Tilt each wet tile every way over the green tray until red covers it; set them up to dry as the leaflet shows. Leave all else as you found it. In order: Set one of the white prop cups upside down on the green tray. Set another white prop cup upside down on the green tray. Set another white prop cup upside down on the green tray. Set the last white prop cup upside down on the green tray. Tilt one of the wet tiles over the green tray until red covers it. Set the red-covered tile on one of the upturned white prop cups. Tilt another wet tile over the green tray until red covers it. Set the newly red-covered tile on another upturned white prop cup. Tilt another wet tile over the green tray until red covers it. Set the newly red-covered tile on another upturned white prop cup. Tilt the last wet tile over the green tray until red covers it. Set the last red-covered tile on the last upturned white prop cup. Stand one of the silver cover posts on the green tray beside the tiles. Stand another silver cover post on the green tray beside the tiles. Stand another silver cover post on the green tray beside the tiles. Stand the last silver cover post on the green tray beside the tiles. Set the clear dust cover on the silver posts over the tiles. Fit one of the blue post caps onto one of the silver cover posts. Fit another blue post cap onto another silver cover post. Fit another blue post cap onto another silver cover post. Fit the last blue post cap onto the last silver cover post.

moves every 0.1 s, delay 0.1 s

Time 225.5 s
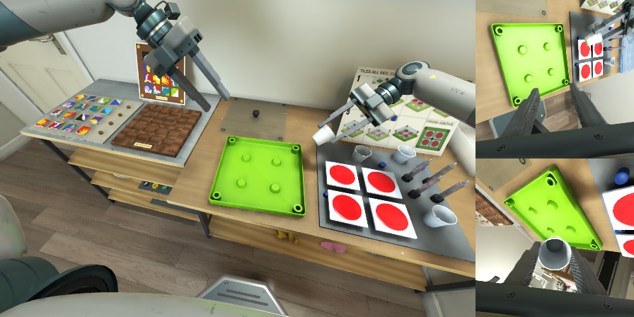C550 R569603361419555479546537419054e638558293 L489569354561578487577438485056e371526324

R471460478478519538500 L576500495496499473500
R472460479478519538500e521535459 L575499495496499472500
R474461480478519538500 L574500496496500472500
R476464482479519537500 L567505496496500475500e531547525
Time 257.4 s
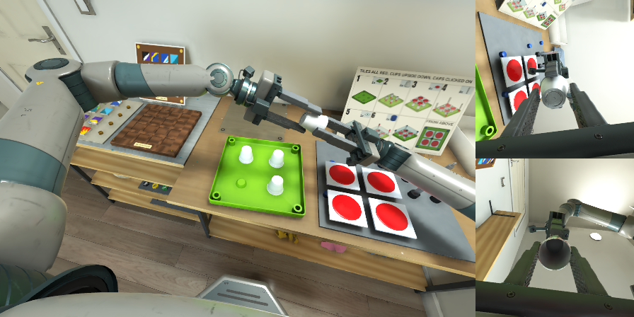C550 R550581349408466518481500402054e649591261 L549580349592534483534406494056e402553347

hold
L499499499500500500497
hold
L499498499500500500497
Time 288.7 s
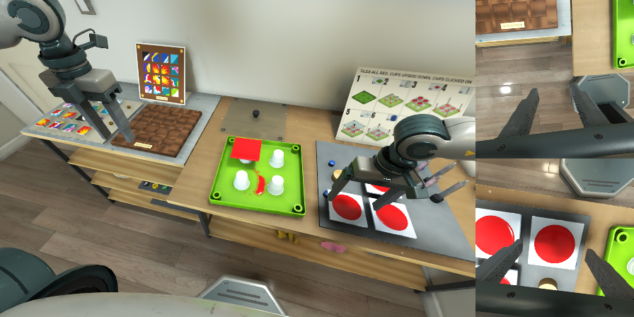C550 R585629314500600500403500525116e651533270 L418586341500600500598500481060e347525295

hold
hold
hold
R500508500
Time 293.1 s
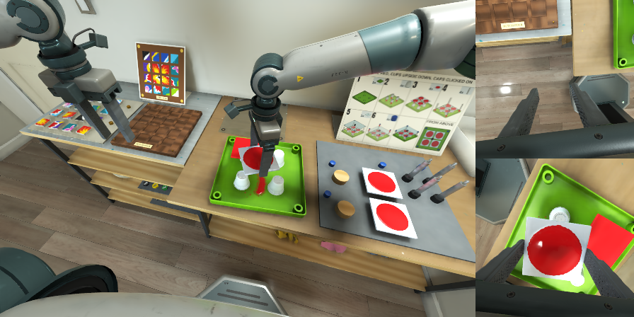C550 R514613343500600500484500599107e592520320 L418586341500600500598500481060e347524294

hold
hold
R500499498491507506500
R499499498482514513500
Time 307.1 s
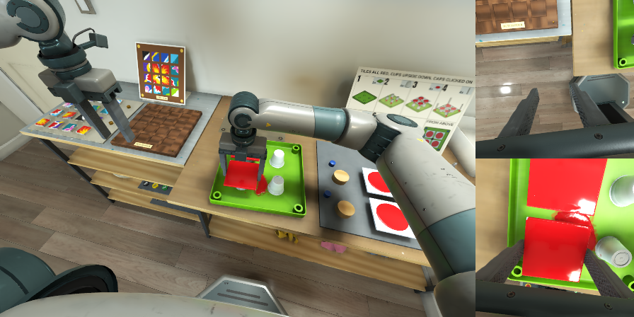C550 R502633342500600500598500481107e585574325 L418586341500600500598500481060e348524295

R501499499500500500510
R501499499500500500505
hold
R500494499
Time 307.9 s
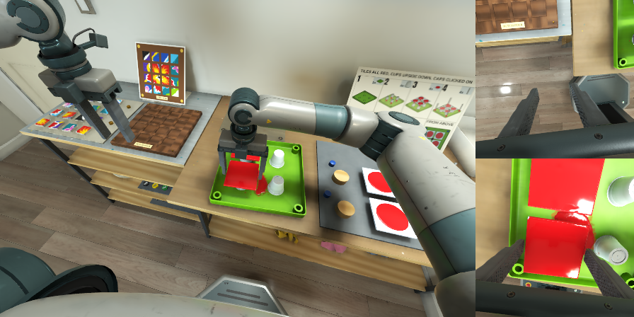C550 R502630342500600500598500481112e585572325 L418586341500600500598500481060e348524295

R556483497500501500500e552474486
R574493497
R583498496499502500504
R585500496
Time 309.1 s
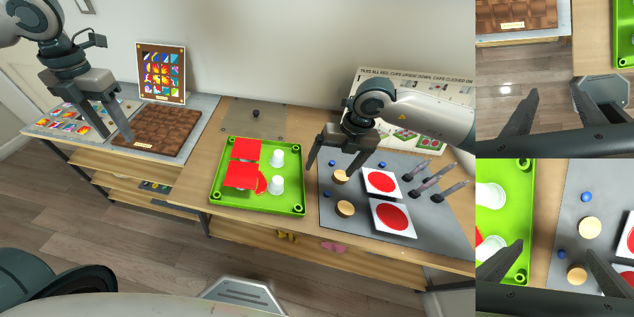C550 R576624339500600500597500477116e643563287 L418586341500600500598500481060e347525295

R584500496500501499500e530492449
R583501496500502499500
R580502497
R566506497
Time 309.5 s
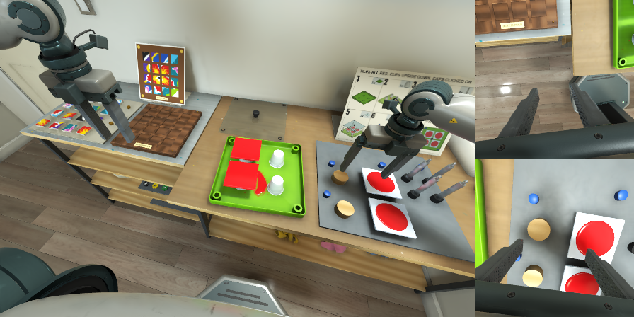C550 R605625338500600500597500476116e654560268 L418586341500600500598500481060e347525295

R547512498
R527512498
R512507499
hold
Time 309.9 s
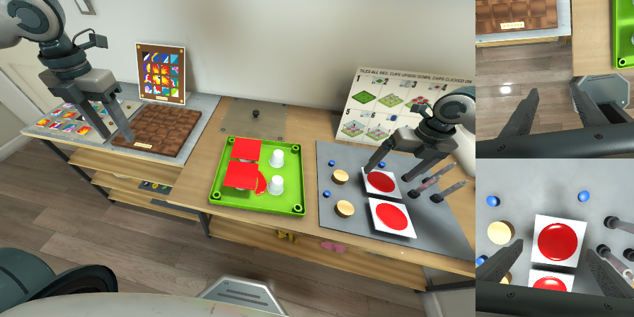C550 R624628337500600500597500475116e657561259 L418586341500600500598500481060e347525295

hold
hold
R500499499500501500500
hold
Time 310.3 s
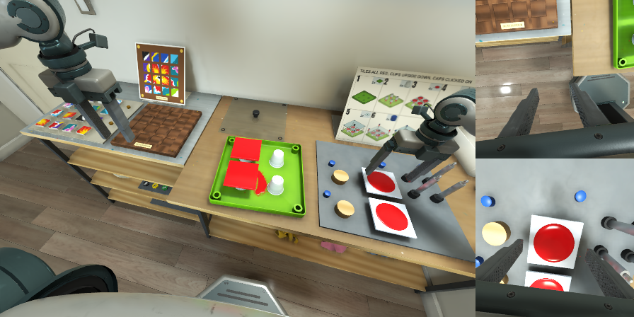C550 R625629337500600500597500475116e657561259 L418586341500600500598500481060e347525295

hold
R499507500
R498516500
R498524499501500501500
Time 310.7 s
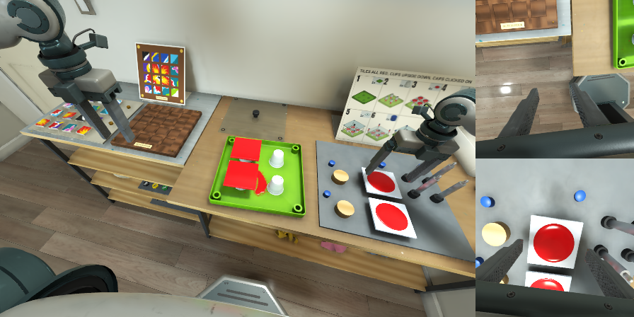C550 R625629337500600500597500474116e657561259 L418586341500600500598500481060e347525295

R499526499
R500523499
R500516499
R500509499
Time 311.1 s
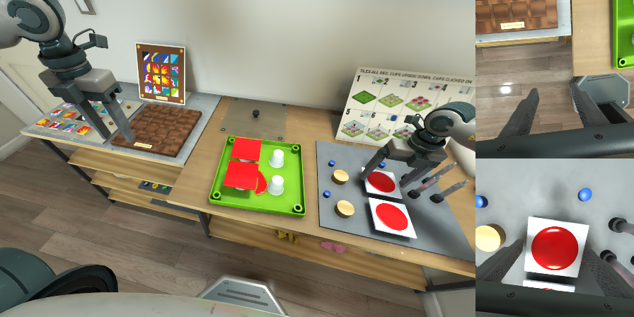C550 R624638337499600500597501474116e657564259 L418586341500600500598500481060e347525295

hold
hold
hold
R499499499500500500483
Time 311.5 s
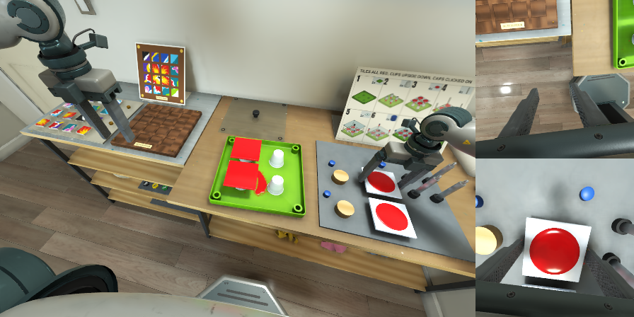C550 R624640337499600500597501474116e657565259 L418586341500600500598500481060e347525295

hold
hold
hold
R500497499
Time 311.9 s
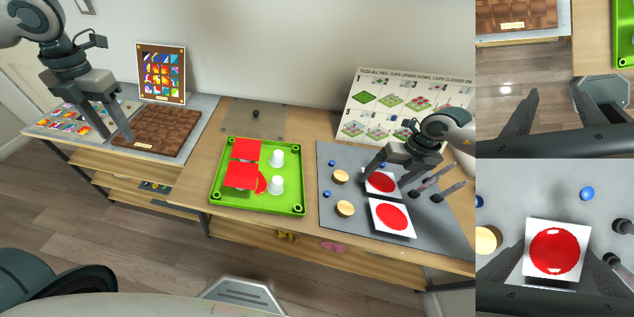C550 R624640337499600500597501474107e657565259 L418586341500600500598500481060e347525295

R500490499
R498481500
R489472500
R476467501
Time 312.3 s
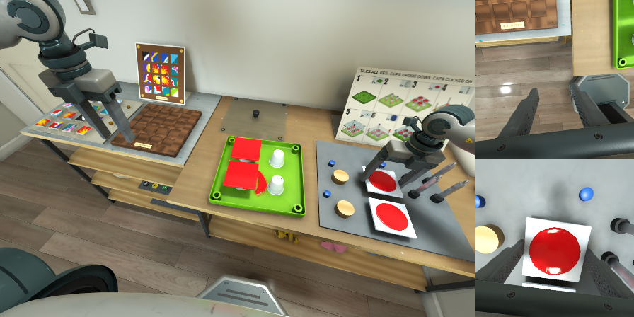C550 R624638337499600500597501474107e657565259 L418586341500600500598500481060e347525295

R456470503500499499500e491491525
R439475505e486494535
R428480505499498500500e480497544
R425482505e476497548
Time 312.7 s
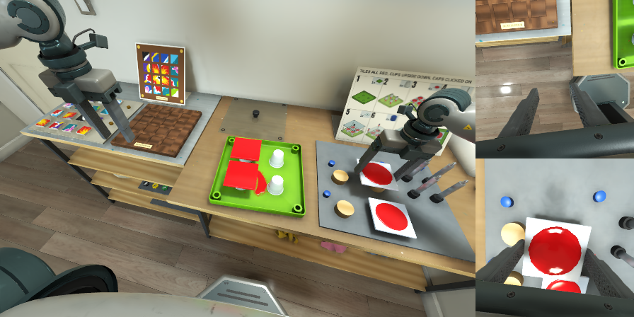C550 R612628339500600501597500475107e655562265 L418586341500600500598500481060e347525295

R425483505500498500500
R425483504500498500500
R424483504
R424483504500498501500
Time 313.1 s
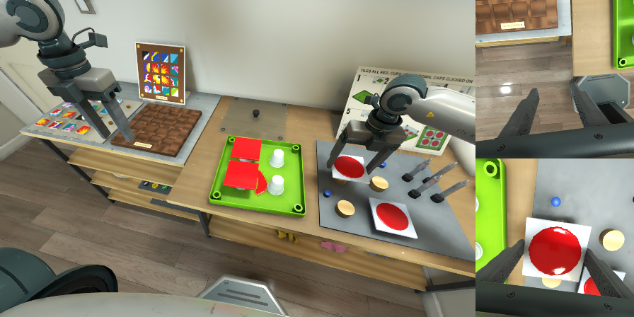C550 R586622341501600500597499477107e646560282 L418586341500600500598500481060e347524295

R425484505
R425483505
R425483505500498500500
R425483505e445489546
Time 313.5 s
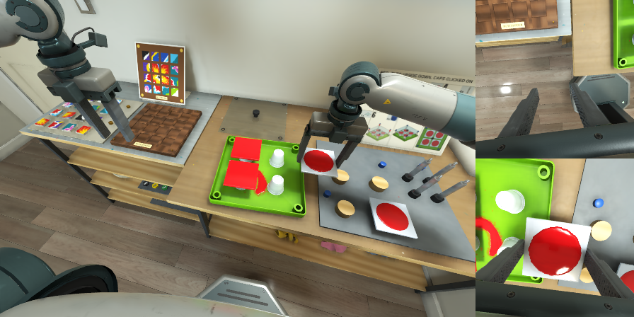C550 R560617343501600500598500478107e632559300 L418586341500600500598500481060e347524295

R428484505
R434487504500499501500
R449496502500499501500
R465504501
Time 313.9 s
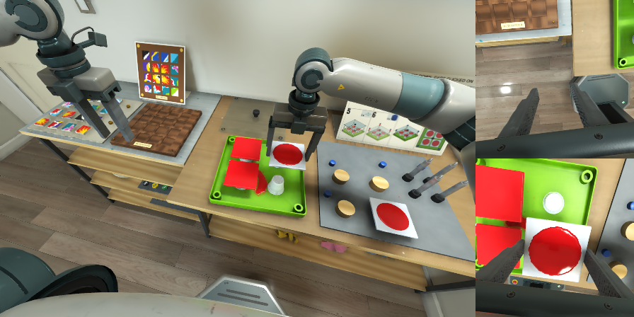C550 R535611346501600500598499480107e612555315 L418585341500600500598500481060e347524294

R482506500
hold
hold
hold
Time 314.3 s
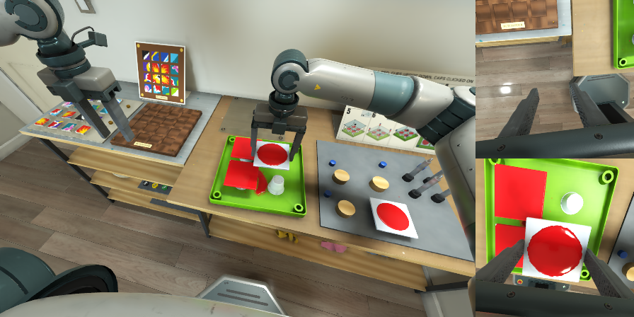C550 R525613347500600500598499481107e605556319 L418585341500600500598500481060e348524294

hold
R501499498495499509500
R500498497490499519500
R501498496484499528500
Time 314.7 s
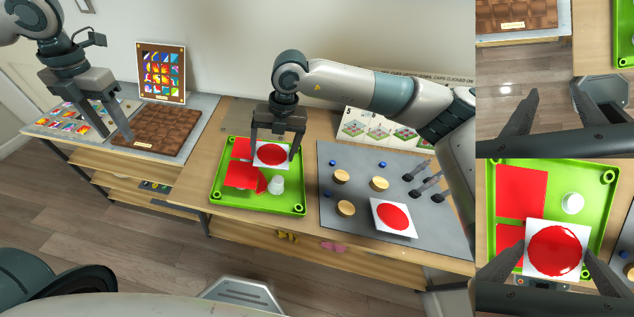C550 R525613346498600499598502481107e606557319 L418585341500600500598500481060e348524294

R500498496482500533500
R498498497481500535500
R497497498481501535500
R497496498481500532500
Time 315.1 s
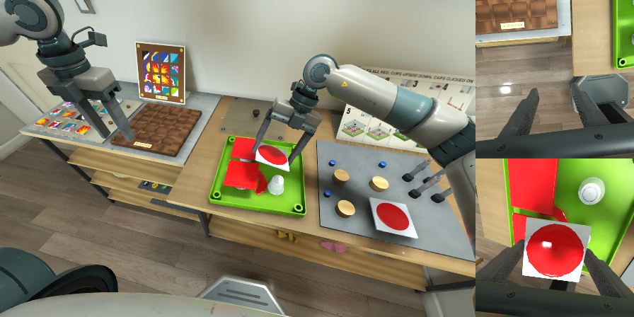C550 R525613345463590479592533478107e617569311 L418585341500600500598500481060e347524294

R499496498482502528500
R500498498479512513500
R501499498473523497500
R500498499467532484500
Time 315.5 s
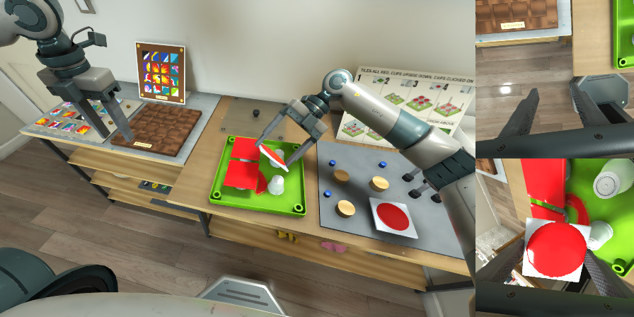C550 R524612345435567463576554464107e620583305 L418585341500600500598500481060e347524294

R500498499462537479500e504482502
R500498499460540477500
R501499499459541476500
R501499499459541476500
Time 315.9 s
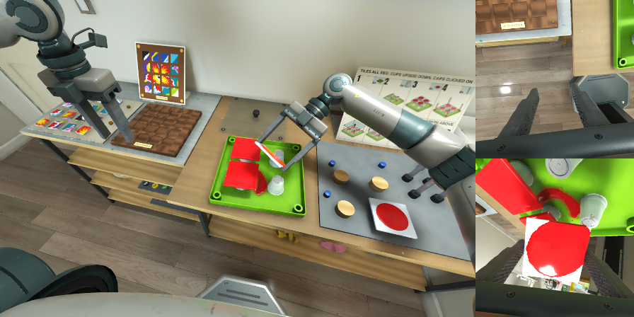C550 R524613345433564462558514420107e622579305 L418586341500600500598500481060e347525294

R501499499459540476500
R501499498458540476500
R501499499459540476500
R501499499461538477500
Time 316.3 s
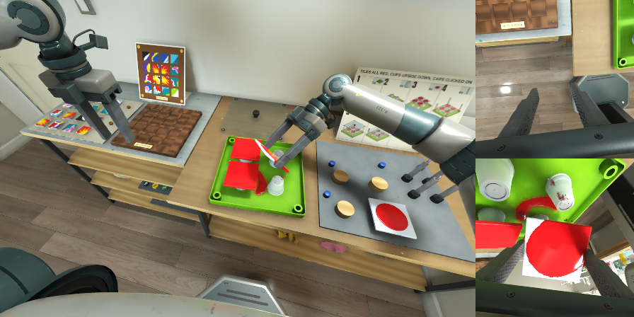C550 R524613345433564462511459410107e623573305 L418586341500600500598500481060e347525294

R501498499466534480500e501481503
R501499499477523487500
hold
R501499499496504498500
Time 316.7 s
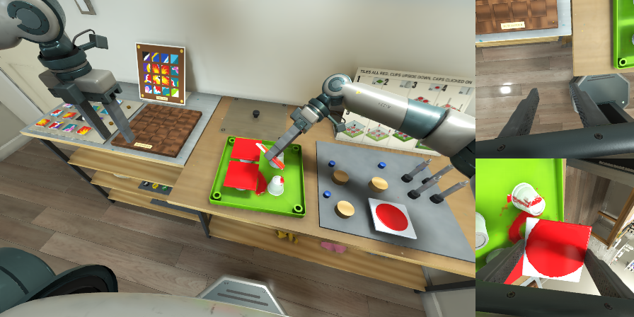C550 R524613345433565463465429439107e624567306 L418586341500600500598500481060e347525294

hold
hold
hold
hold
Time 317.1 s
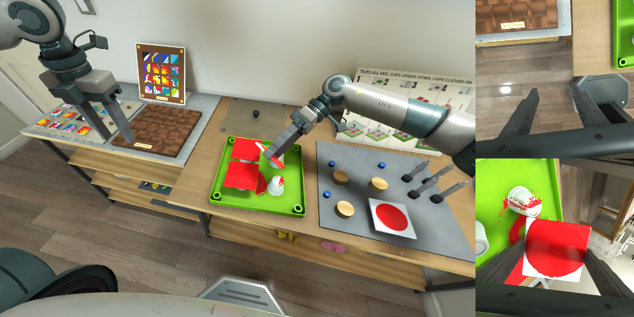C550 R524613345433564463462427443107e624566306 L418587341500600500598500481060e347525294

R501499498498502499500
R501499498488512493500
R501499499476524486500
R501499499465534479500
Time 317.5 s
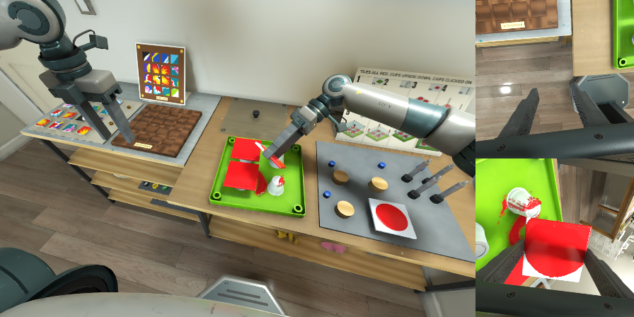C550 R524613345433564463458426448107e624566306 L418587341500600500598500481060e347525294

R501498499459540476500e498474505
R500498499456543474500 Le501499501
R501498499455544474500
R501498499457542475500
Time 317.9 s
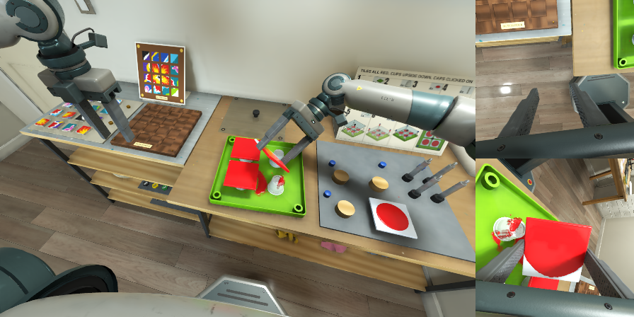C550 R524612345433564463428431508107e624557307 L418586341500600500598500481060e347524294

R501500499462537478500
R501500499475525485500
R501499499
hold
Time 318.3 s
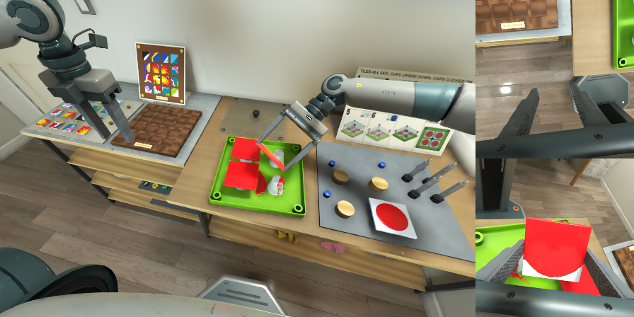C550 R524613345433564463432467565107e623549308 L418586341500600500598500481060e347524294

hold
R501499499499500500500
hold
hold
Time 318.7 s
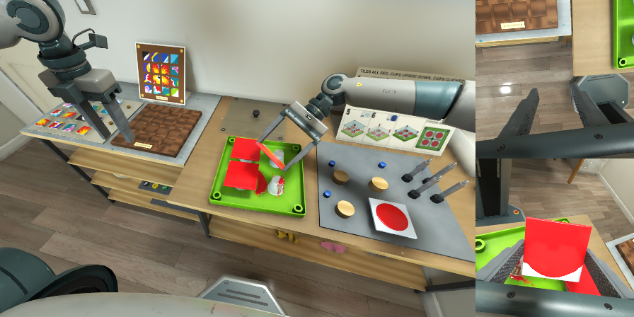C550 R524613345433565463433471569107e623548308 L418586341500600500598500481060e347524294

hold
hold
hold
hold
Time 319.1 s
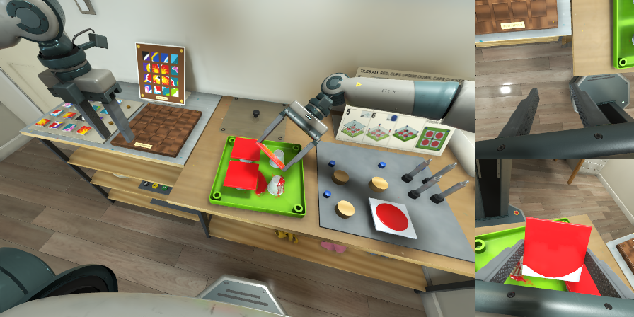C550 R524613345434564462433472569107e623548308 L418586341500600500598500481060e347524294

hold
hold
hold
hold
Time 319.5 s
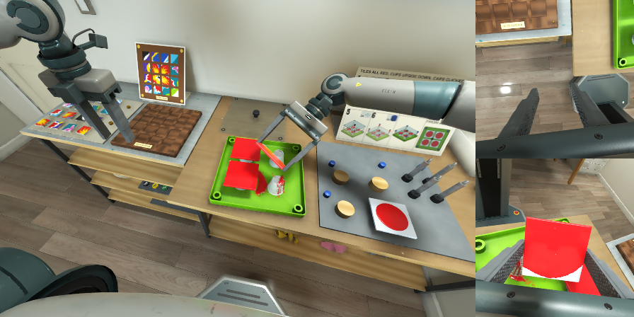C550 R524613345434564462433472569107e623548308 L418586341500600500598500481060e347524294

hold
hold
hold
R501499498489511494500
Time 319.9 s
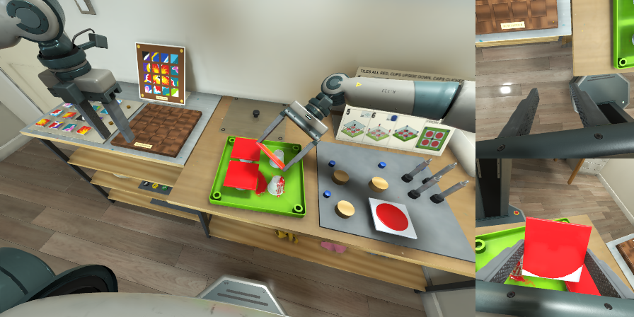C550 R524613345434564462433472569107e623548308 L418586341500600500598500481060e347524294

R501499498478522487500
R500499498468532481500
R500498499463536478500
R501498499460538477500
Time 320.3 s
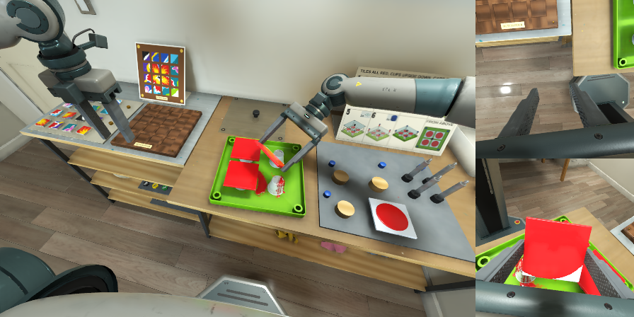C550 R524613345433564463448495585107e622545308 L418586341500600500598500481060e347524294

R501499500460539477500
R501499499462537478500
R501499499467533480500
R501498498478522487500
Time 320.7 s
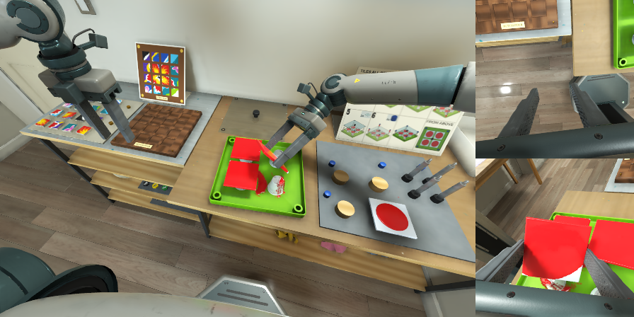C550 R524613345433564463495546588107e619536310 L418586341500600500598500481060e347524294

R501498499489511493500
hold
hold
hold
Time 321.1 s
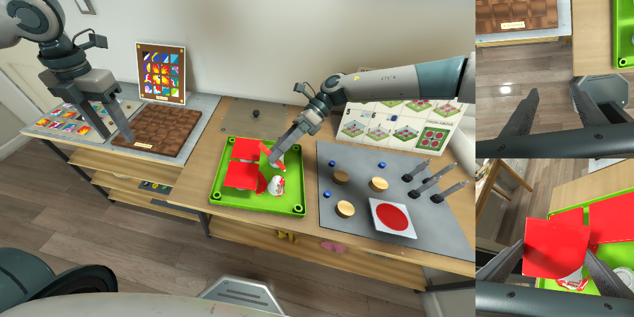C550 R524612345434565463518562576107e617532310 L418586341500600500598500481060e347524294

hold
hold
hold
hold
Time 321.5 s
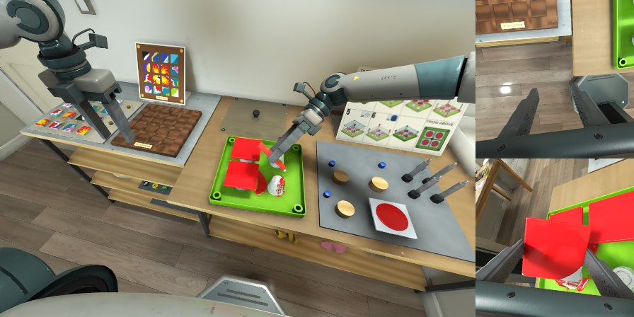C550 R524612345434565463518562576107e617532310 L418586341500600500598500481060e347524294

hold
hold
hold
hold
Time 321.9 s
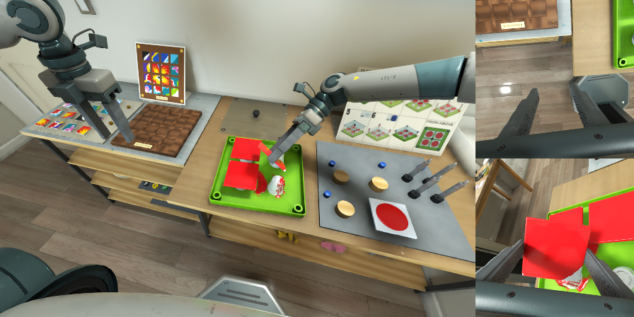C550 R524612345434565463518562576107e617532310 L418586341500600500598500481060e347524294

hold
hold
hold
hold
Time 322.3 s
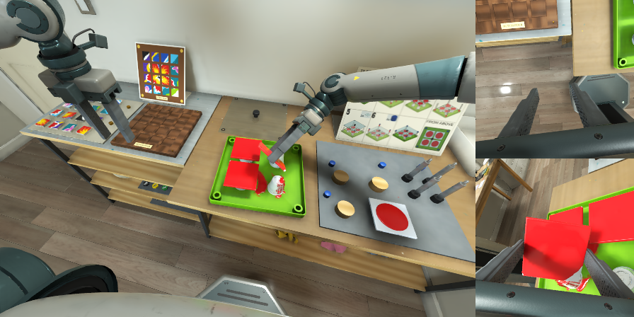C550 R524612345434565463518562576107e617532310 L418586341500600500598500481060e347524294

hold
hold
hold
hold
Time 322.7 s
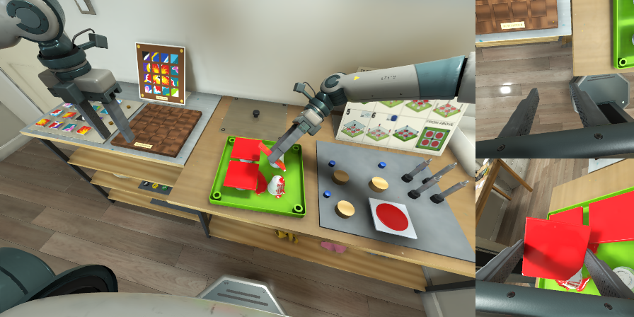C550 R524612345434565463518562576107e617532310 L418586341500600500598500481060e347524294

hold
hold
hold
hold
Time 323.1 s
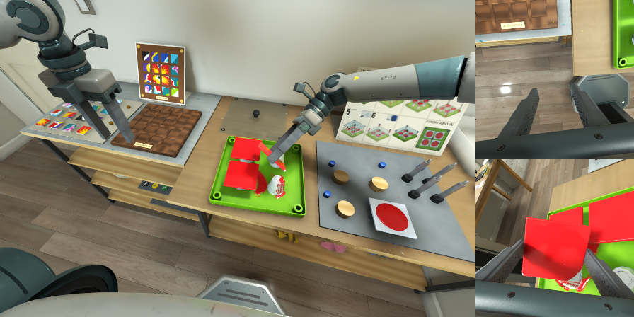C550 R524612345434565463518562576107e617532310 L418586341500600500598500481060e347524294

hold
hold
hold
hold
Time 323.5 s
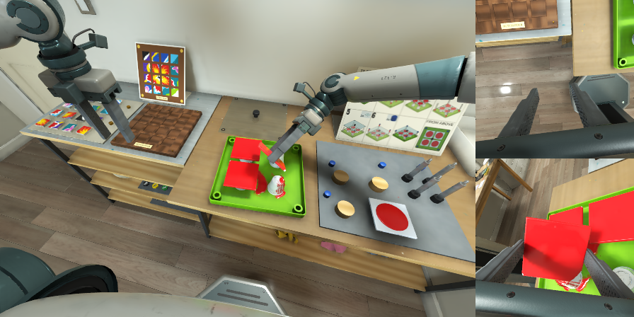C550 R524612345434565463518562576107e617532310 L418586341500600500598500481060e347524294

hold
hold
hold
hold
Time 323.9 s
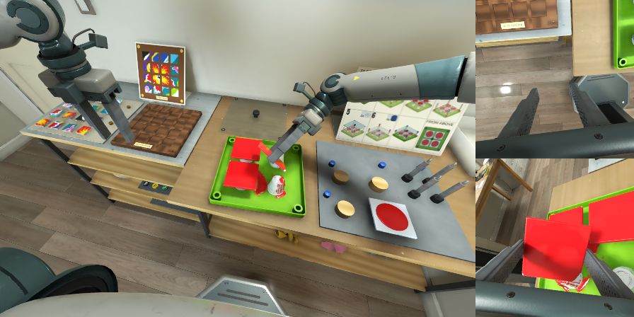C550 R524612345434565463518562576107e617532310 L418586341500600500598500481060e347524294

hold
hold
hold
hold
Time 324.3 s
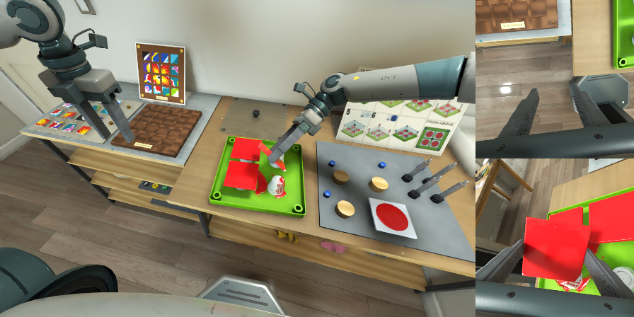C550 R524612345434565463518562576107e617532310 L418586341500600500598500481060e347524294

hold
hold
hold
hold
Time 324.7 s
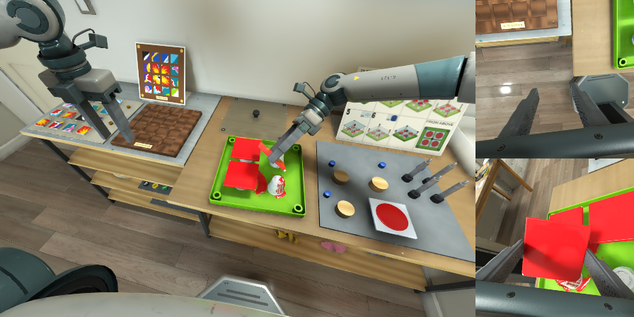C550 R524612345434565463518562576107e617532310 L418586341500600500598500481060e347524294

hold
hold
R501500499
R504501504503499496500
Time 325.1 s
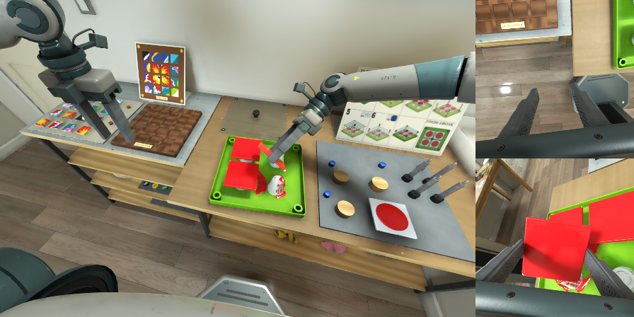C550 R524612345434565463518562576107e617532310 L418586341500600500598500481060e347524294

R507503509507497491500
R512506518512494484500
R517510524517492477500e468466509
R522516532522490471500e460463510
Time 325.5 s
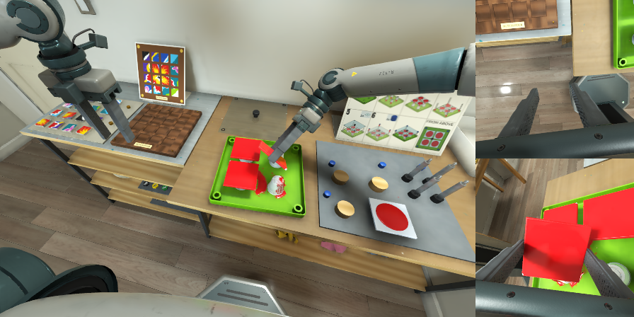C550 R526614348441573465521555581107e613527311 L418586341500600500598500481060e347524294

R524519536526489467500e454463511
R524520535526488467500e452469511
R521519531524489470500
R517515524519492477500
